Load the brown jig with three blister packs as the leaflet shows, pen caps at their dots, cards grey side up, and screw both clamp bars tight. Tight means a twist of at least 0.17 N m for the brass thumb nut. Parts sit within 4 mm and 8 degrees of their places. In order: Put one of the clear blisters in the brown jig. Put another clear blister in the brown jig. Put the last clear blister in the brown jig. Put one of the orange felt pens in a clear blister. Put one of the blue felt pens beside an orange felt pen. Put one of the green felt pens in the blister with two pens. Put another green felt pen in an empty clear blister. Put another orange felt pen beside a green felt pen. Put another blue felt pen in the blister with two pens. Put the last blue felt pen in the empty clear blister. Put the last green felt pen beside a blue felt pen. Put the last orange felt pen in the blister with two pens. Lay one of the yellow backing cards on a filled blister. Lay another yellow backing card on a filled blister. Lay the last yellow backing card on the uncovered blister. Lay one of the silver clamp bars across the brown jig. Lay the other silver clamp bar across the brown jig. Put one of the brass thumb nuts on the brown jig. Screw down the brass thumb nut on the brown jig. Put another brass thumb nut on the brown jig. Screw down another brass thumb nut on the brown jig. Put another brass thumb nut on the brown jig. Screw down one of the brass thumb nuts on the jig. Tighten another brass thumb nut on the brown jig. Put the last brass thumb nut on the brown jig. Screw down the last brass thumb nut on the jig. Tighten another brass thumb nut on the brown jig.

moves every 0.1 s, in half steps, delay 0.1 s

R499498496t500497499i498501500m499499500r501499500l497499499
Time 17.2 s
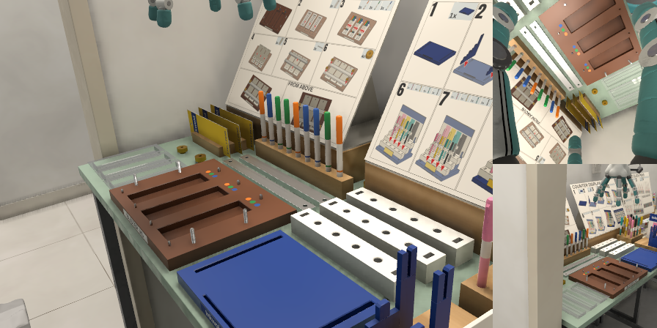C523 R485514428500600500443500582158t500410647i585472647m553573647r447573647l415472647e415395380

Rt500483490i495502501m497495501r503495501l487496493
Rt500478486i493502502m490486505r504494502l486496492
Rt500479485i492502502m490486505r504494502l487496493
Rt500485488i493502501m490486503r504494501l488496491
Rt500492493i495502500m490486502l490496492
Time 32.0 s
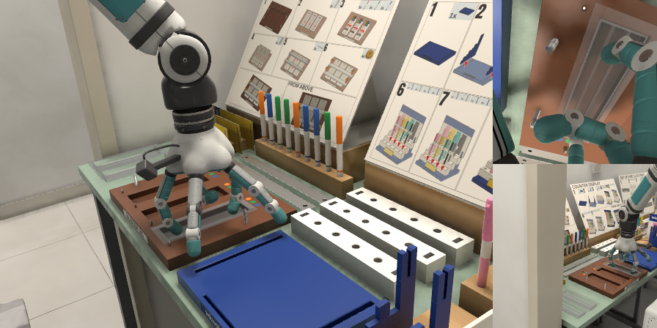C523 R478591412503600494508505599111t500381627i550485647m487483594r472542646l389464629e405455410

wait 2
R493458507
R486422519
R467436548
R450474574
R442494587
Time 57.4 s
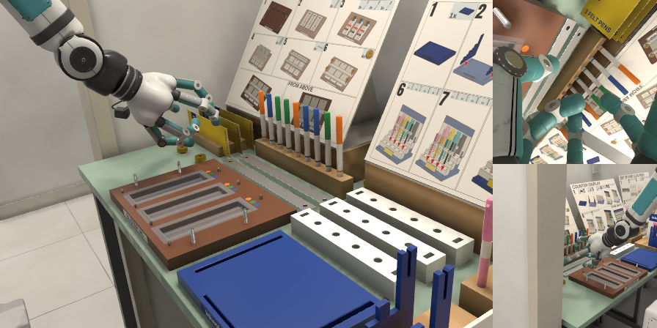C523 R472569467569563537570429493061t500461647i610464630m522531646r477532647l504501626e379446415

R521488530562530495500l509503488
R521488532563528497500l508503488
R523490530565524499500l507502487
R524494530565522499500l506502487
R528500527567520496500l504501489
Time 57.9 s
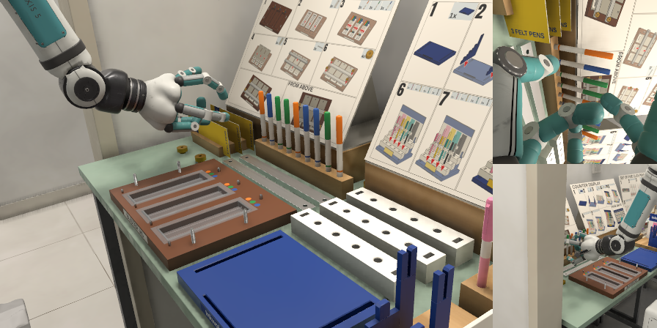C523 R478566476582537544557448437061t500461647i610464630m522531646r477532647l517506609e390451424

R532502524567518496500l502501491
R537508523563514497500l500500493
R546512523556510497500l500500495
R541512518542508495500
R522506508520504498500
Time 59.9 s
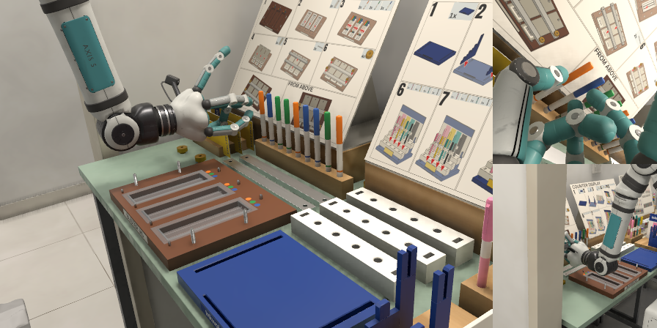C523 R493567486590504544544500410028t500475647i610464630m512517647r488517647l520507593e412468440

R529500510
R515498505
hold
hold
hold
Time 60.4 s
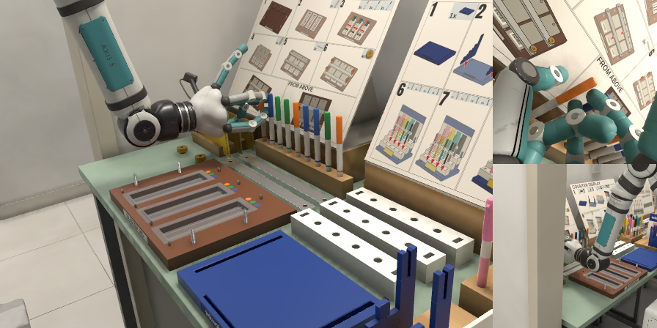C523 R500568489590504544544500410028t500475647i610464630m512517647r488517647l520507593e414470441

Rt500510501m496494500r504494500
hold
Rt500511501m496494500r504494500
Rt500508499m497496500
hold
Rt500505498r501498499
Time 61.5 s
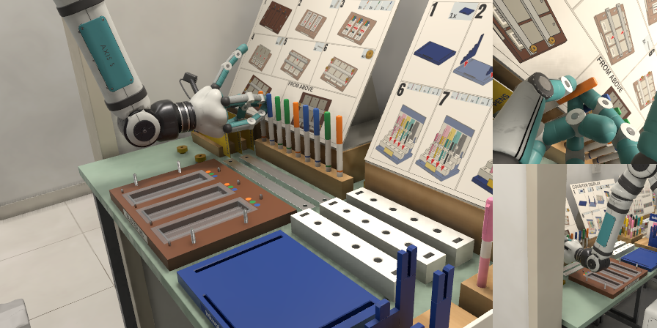C523 R500568489590504544544500410009t500489647i610464630m507511647r493511647l520507593e414470441

hold
hold
R499478496
R500458498
R500444498
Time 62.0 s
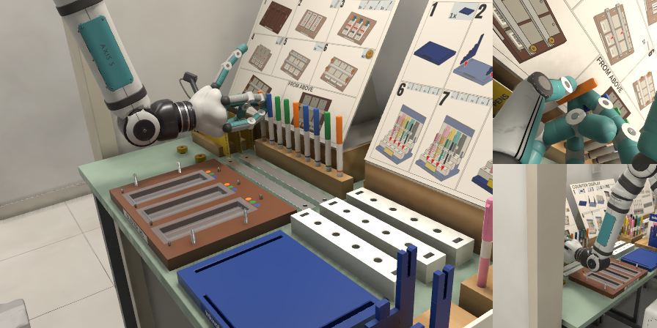C523 R500566489590504544544500410008t500489646i610464630m507511646r493511647l520507593e413469440

R493442495500500502500
R467454478493498516500
R439472460484496530500
R426482448479494537500
R428488449478494541500
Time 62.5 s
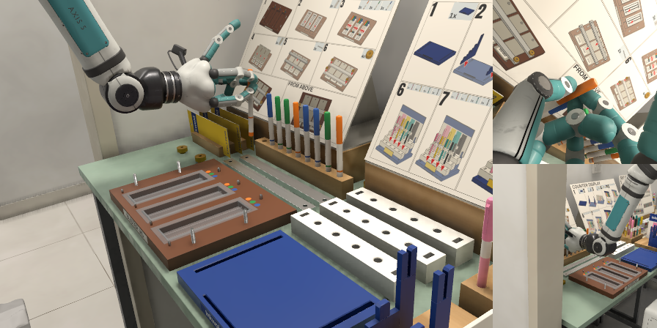C523 R493555485588516544545500411008t500489646i610464630m507511646r493511647l520507593e398455430

R432500449475496546500
R434518446471496549500
R444536446472498551500
R457548452470500553500
R467552458470498553500
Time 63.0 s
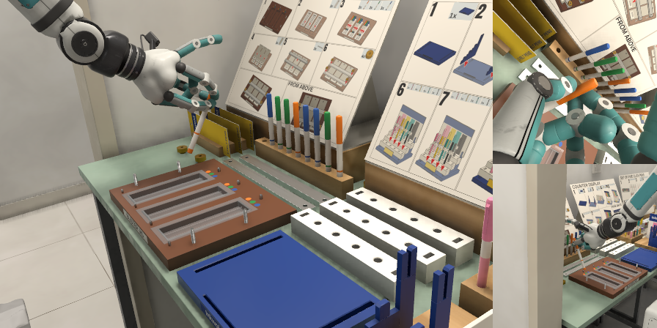C523 R475559471571559539549499413008t500489646i610464630m507511646r493511647l520507593e373445412

R469552459470498553500
R473552459470498551500
R478552462470498551500
R482552473472498551500
R490552482471498549500
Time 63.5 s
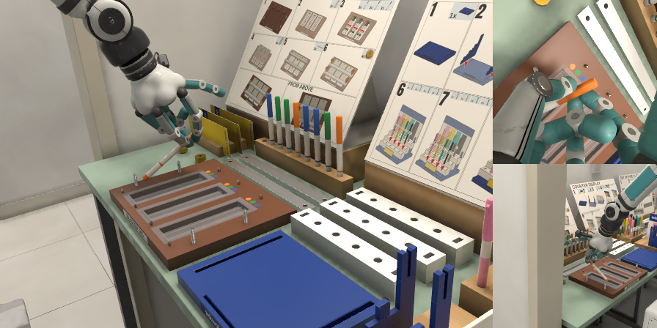C523 R465574460533593519551499414008t500489646i610464630m507511646r493511647l520507593e379446414

R496546489479498535500
R499534494491498516500
R497518496
R498506498500500500500
hold
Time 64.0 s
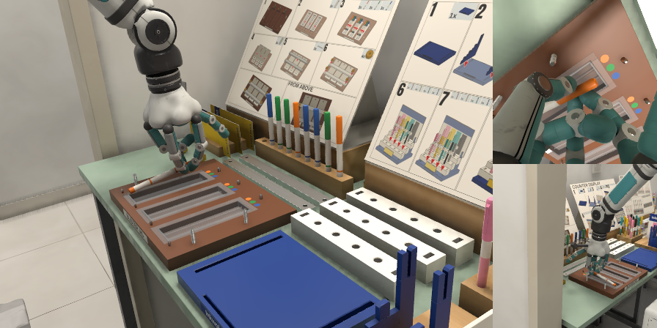C523 R463585457508600505552500415008t500489646i610464630m507511646r493511647l520507593e393451421

hold
R502500498
R502508500500498500500
R500514500498498500500
R500516500
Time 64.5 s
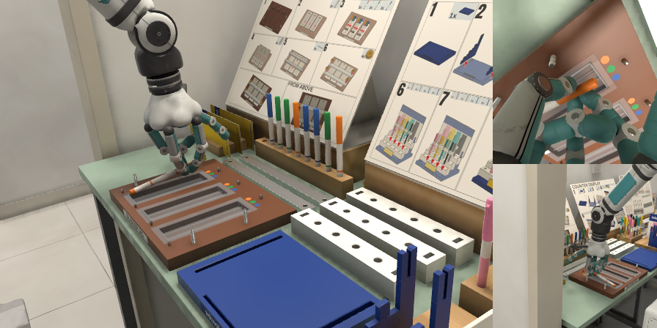C523 R463586457508600505552500415008t500489646i610464630m507511646r493511647l520507593e394452422

R500512498
hold
hold
Rt500501501m500498501r500498500
Rm500497501
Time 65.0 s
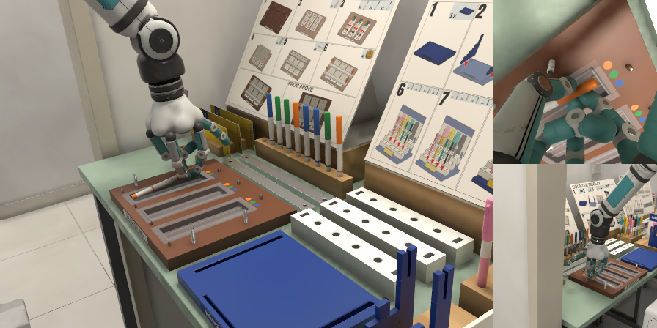C523 R463589458508600504553499415008t500490646i610464630m507511646r493511647l520507593e396453423

Rt500489500m505505500r495505500
Rt500491499m505505500r495505500
Rt500491499r495505500
Rt500492498m502504499r498504500
Rt500491500m500501499r500501500
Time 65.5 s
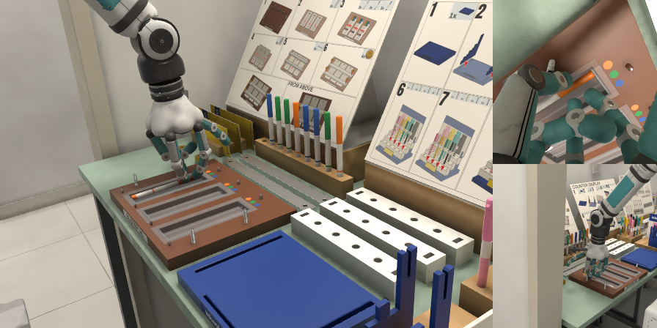C523 R463589457508600504553499415022t500482646i610464630m512516648r488516647l520507593e396453423

Rt500491502m499500499r501499500
R498500500t500493505
Rt500499505
R498502500500500500500t500505503
R498502500t500507502
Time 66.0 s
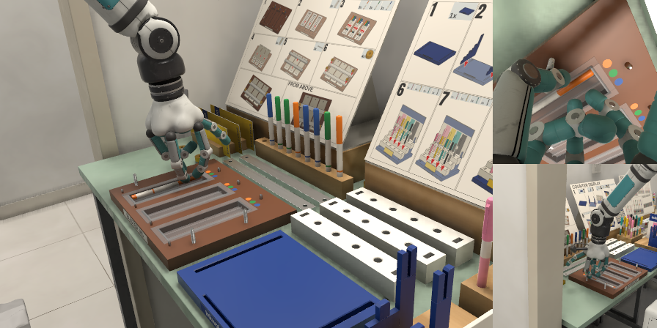C523 R463588457507600504553500415024t500479646i610464630m511516646r488516647l520507593e396453423

hold
Rt500502500
Rt500498499
R500490498503500495500t500491499
R502466500510502482500t500490499
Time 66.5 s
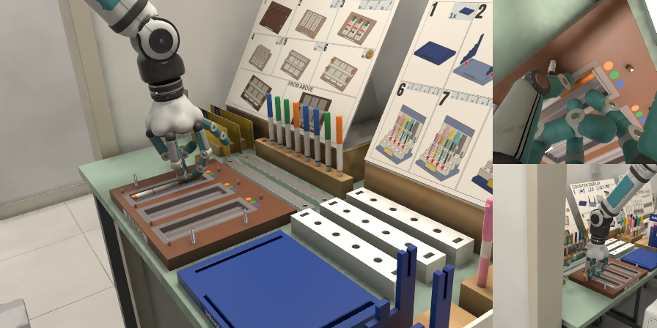C523 R463589458507600504553500415020t500485647i610464630m511516646r489516647l520507593e396453423

R504446501520504467500t500495499
R512448508526506456500t500501500r500501499
R524460516527506452500
R535472523529506451500
R541478530529506451500m501500500
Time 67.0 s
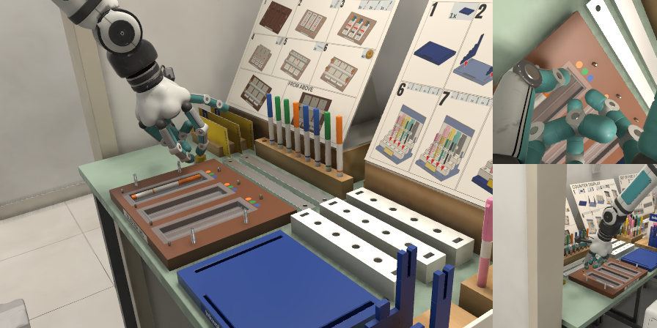C523 R467578460537591520549499413024t500479647i610464630m511516646r489516646l520507593e382447416

R547480531528506449500
R550482533528504449500
R550484535528504449500
R552484536526506448500
R552484536526506448500
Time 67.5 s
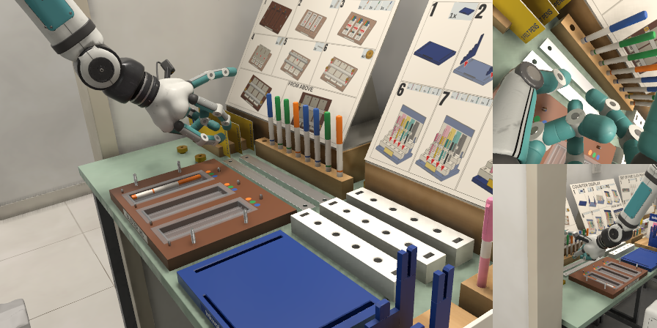C523 R481572469573557536545500410025t500480647i610464630m512516646r489517646l520507593e388449420

R552486536526504448500
R554492534526504446500
R553498530521506453500
R552502524514504470500
R547500519
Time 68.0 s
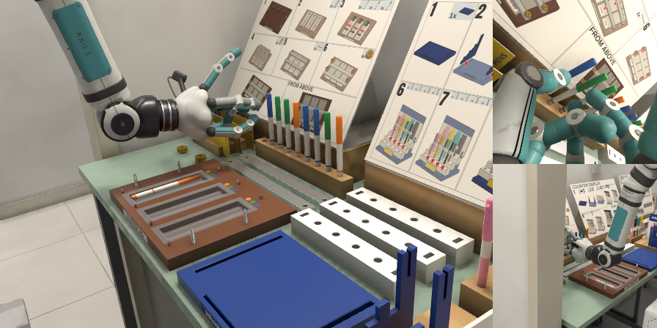C523 R496567479591510540540500408025t500480647i610464630m512516646r489517646l520507593e410465436

R535500513501500496500
R522500508
R511500502
hold
hold
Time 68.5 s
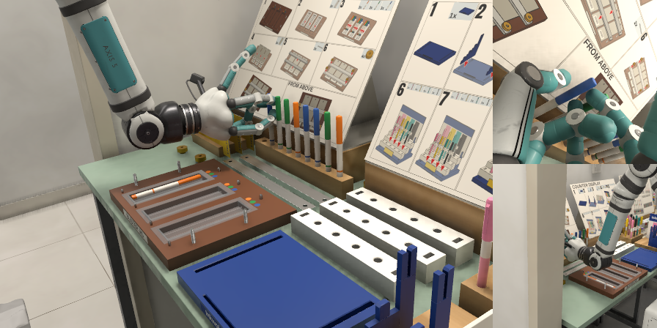C523 R504567483592504539539500408025t500480647i610464630m512516646r489517646l520507593e416470439

Rt500506500m496495500r503495500
Rt500510500m496494500r504494500
Rm496494500r504494500
Rm497496500
Rt500504500r502497500
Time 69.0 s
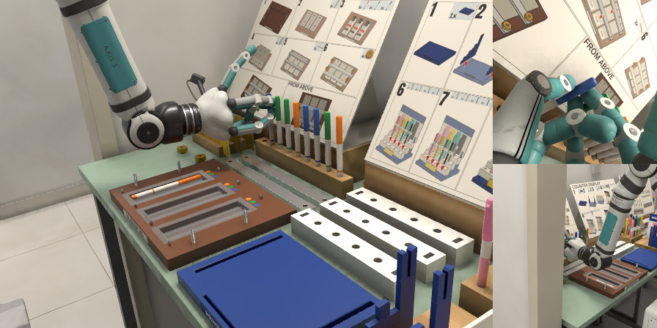C523 R504568482592504539539500408012t500488647i610464630m509512647r492512647l520507593e416470439

Rt500505499m496496499r502496500
Rt500507498m496495498r503494499
Rt500509495m495493496r504493497
Rt500509494m495492495r504492495
Rt500510492m496493495r502495496
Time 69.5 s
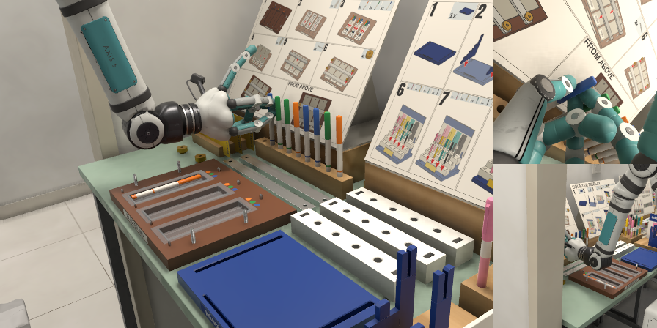C523 R504568482592504539539500408009t500489648i610464630m507511648r493511648l520507593e416470439

Rt500511491m497494496r500497497
hold
R500496498
R500480498
R500460498
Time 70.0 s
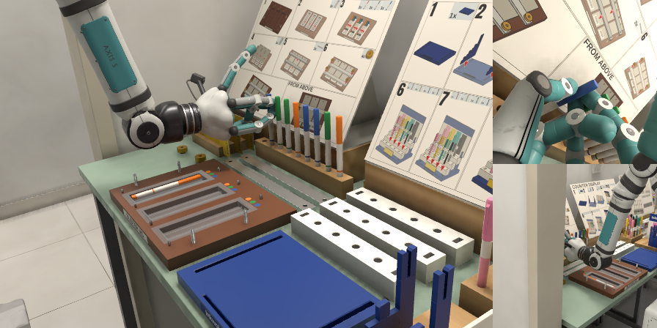C523 R504567483592504539539500408009t500491644i610464630m507512648r492513648l520507593e416470439

R498444498
R493442495500500502500
R469456478493498516500
R441472459484496530500
R426480450479494537500
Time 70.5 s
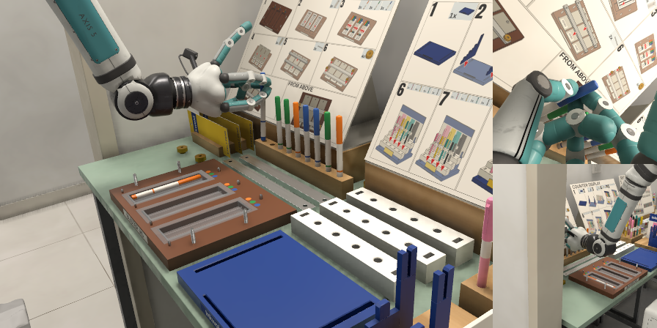C523 R500556480591512540540499408010t500492644i610464630m507513648r492513648l520507593e405460432

R426486450478494541500
R430502449475496546500
R436520446473496548500
R444534448472496551500
R457546452472498553500
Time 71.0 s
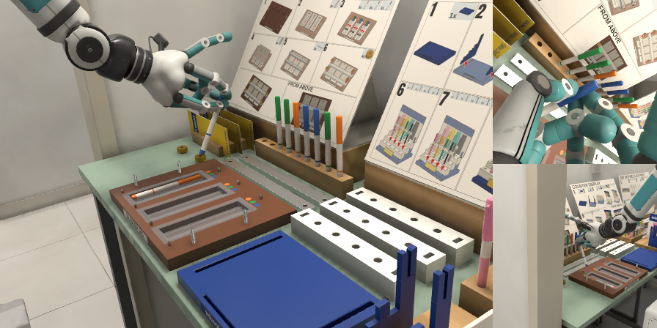C523 R480558466575555536545497411010t500492644i610464630m507513648r492513648l520507593e377446414

R467552458472498553500
R471552459472496553500
R472550461472496553500
R474550464472498553500
R482552471472496553500
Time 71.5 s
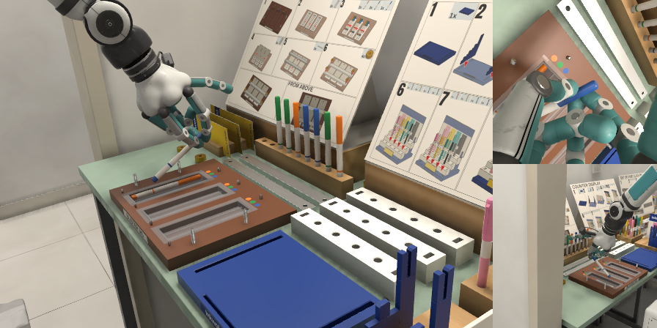C523 R470572455539590519549497413010t500492644i610464630m507513648r492513648l520507593e377446412

R490554482476496550500
R496546491483496536500
R499534494
R497518496497500505500
R498506498
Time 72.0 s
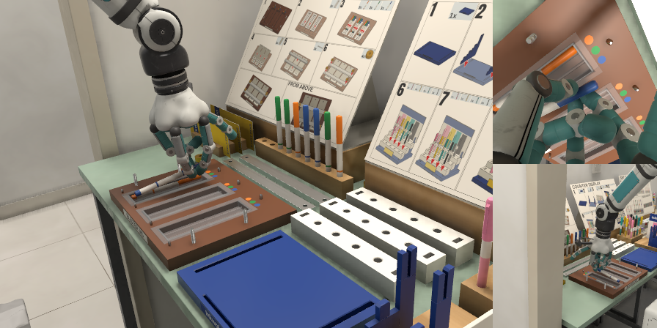C523 R467585451509599505552500415010t500492644i610464630m507513648r492513648l520507593e394451419

hold
hold
R500500498502500498500
R498508498504498497500
R496514499503498495500
R498514498
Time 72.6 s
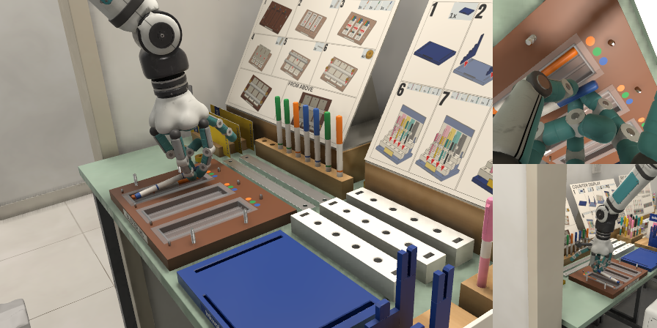C523 R467586452510599506553500415010t500492644i610464630m507513648r492513648l520507593e395452420

R498512498
hold
Rt500497504m500496498r501496499
Rt500500503m500493497r502494499
Rt500503502m500491496r503491498
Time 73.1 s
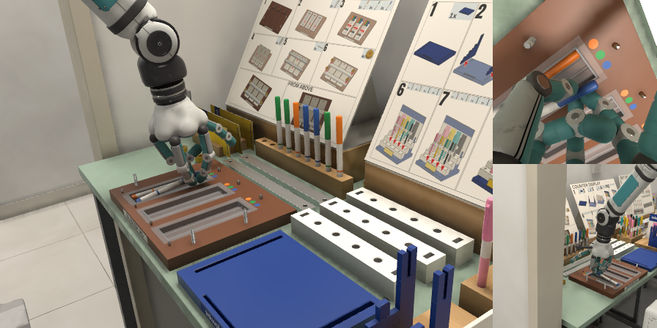C523 R467588452511599506553499415010t500491645i610464630m507513648r492513647l520507593e396452420

Rt500495501m504499498r498499499
Rt500491499m505505500r495505500
Rt500491499m503507500r496506500
Rt500491498m501508502r497507500
Rm499503502r497508501
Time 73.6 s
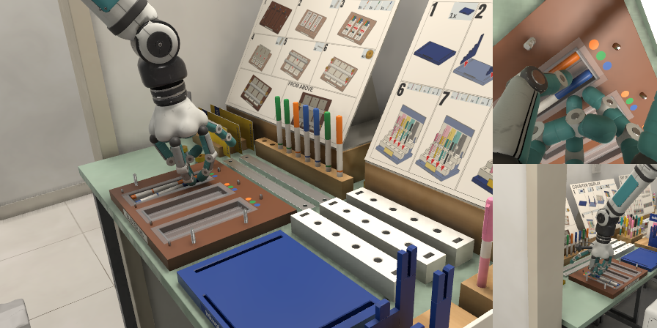C523 R467589452511599506553499415019t500480648i610464630m512513646r491511646l520507593e396452420

Rt500498499r496510503
Rt500501500m499499500r496510504
Rm499499500r498505503
Rr500499502
Rr502494500
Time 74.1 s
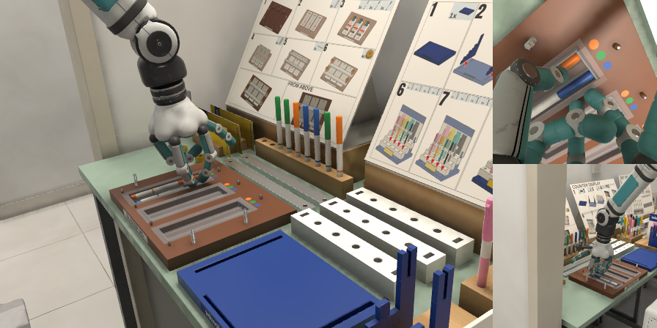C523 R467588452511599506553499415027t500476647i610464630m511516648r489519647l520507593e396452420

Rr501492500
Rr500491500
hold
Rr497499501
Rr495506502
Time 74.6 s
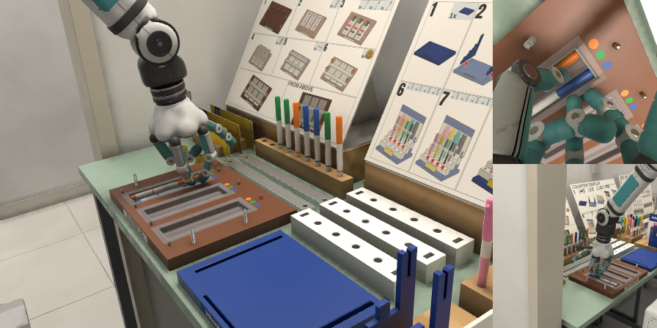C523 R467588452511599506553499415020t500477647i610464630m510516648r492509647l520507593e396452420

Rr498507501
Rr500509500
Rr501510500
Rr501510500
Rr498509502
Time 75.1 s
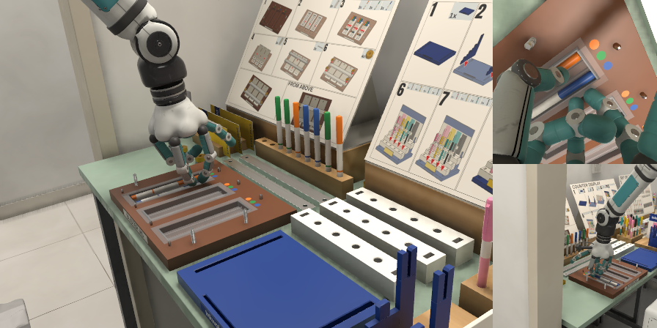C523 R467588452511599506553499415024t500477647i610464630m510516648r492515646l520507593e396452420

Rr495505504
Rr494497503
Rr495492502
Rr495488500
R500484498506502489500r495487499
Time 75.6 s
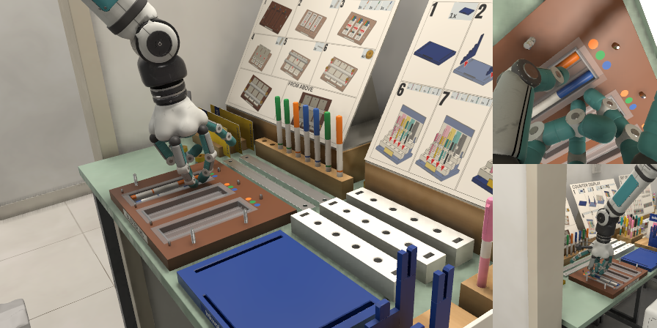C523 R467588452511599506553499415026t500477647i610464630m510515648r490518648l520507593e396452420

R500456500515504472500r496487497
R508442509522506457500r499489495
R520448518526508448500r501496497
R536464527528508445500r505507499
R548474533529508445500
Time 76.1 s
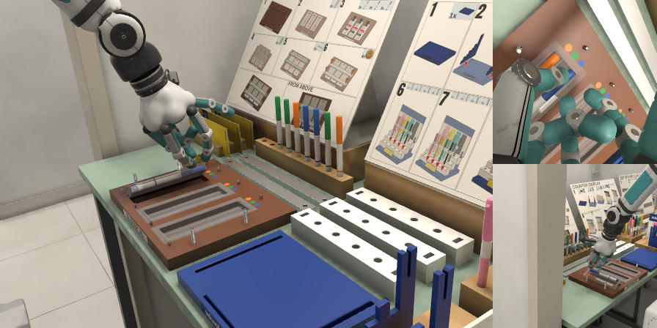C523 R469580453534593516550497413023t500477647i610464630m510515648r485506646l520507593e383447415

R555478538529508443500t500499500m501500499r502507501
R557480539529508443500m501501499
R557480539529508443500r499502500
R558480541531506443500m501501500
R559484541529506441500
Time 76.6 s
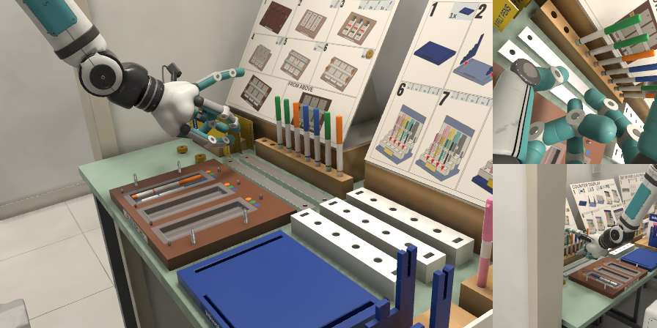C523 R486571464578553532540497408026t500476647i610464630m511516647r489515647l520507593e391450420

R563488538529506441500
R562494532522504450500
R558498525515502466500
R549500519509502482500
R537500513
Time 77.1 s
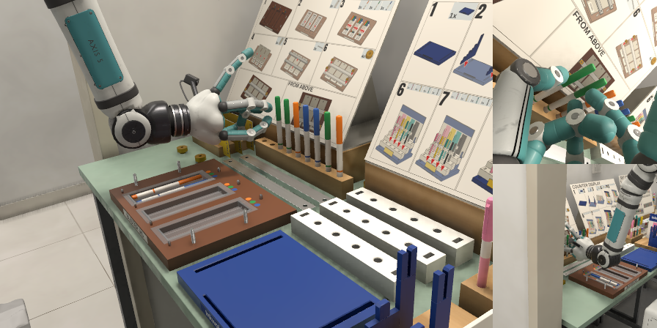C523 R502567474593507535535499406027t500476647i610464630m511516647r488516646l520507593e414467435

R522500508
hold
hold
Rt500502500m499499500r501499500
Rt500510501m496494500r504494500
R500498498t500510501
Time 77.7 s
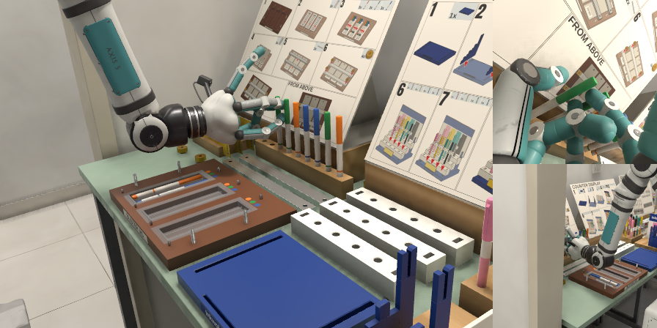C523 R508568476594504535535500406026t500476647i610464630m511516647r488516646l520507593e417470436

Rt500512499r504495500
Rm498497499
hold
Rt500505498m498497499r501497499
Rt500507497m498496498r502495498
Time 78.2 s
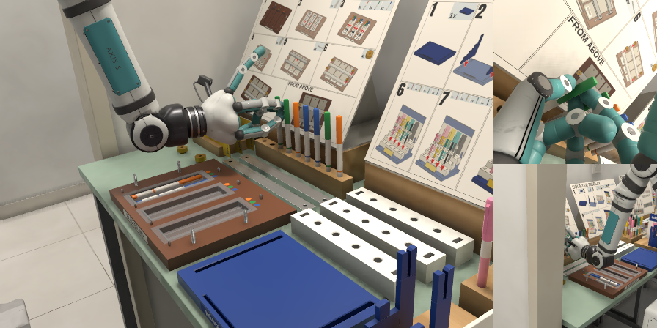C523 R508568476594504535535500406011t500488648i610464630m508511647r492511647l520507593e417470436

Rt500509496m497494497r502494498
Rt500510495m497493496r503493497
Rt500510495m496492495r503492496
Rt500510494m496491495r504490495
hold
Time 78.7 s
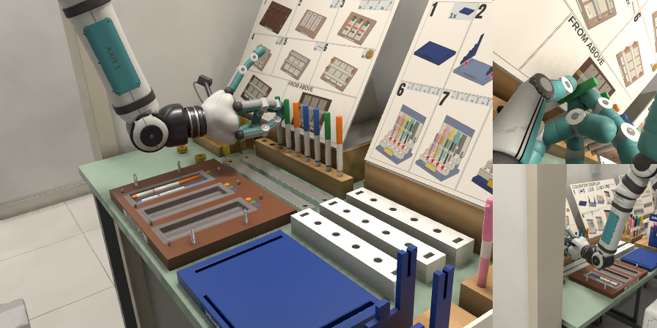C523 R508568476594504535535500406009t500489647i610464630m507511647r493511648l520507593e417470436

R500494498
R500478498
R500460498
R498446498
R493444493500500502500
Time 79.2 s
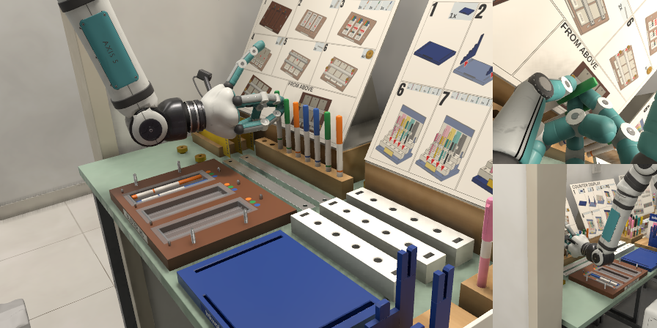C523 R508564476594504535535500406008t500489647i610464630m507511647r493510647l520507593e415467435

R469456478493498516500
R441472459486496531500
R424480450484496540500
R425486452480496543500
R428500456477494548500
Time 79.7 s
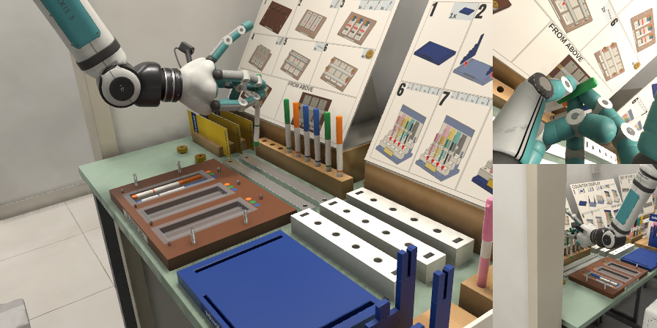C523 R497554469590524536537499407008t500489647i610464630m507511647r493510648l520507593e394452423

R428520458476494552500
R434536465474494554500
R443546473474492552500
R453552479474492552500
R457552480472494555500
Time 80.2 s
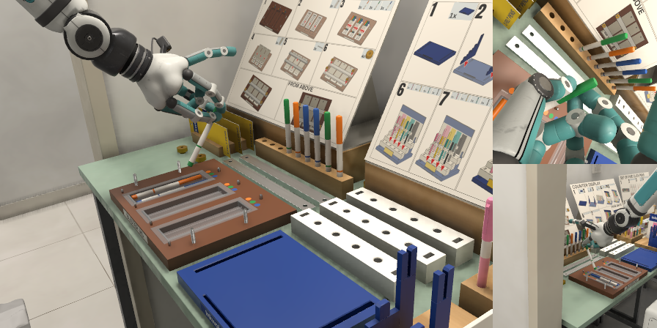C523 R478562460567568530543497410008t500489647i610464630m507511647r493510648l520507593e373445411

R459552482472492555500
R464552483474492552500
R473552487474494550500
R482552491473494548500
R491546496481494537500
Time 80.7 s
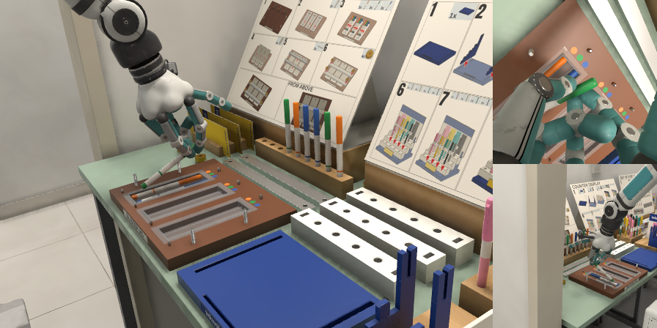C523 R466577455525596513550498413008t500489647i610464630m507511647r493510648l520507593e383447416

R498534498
R498518498499500504500
R498506498
R500500498
hold
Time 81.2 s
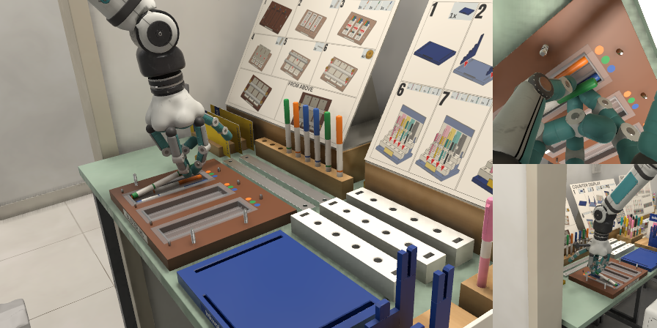C523 R465585454508600505552500415008t500489647i610464630m507511647r493510648l520507593e394451421

hold
R502504498498500502500
R502512498495498505500
R502516498495498507500
R500514498
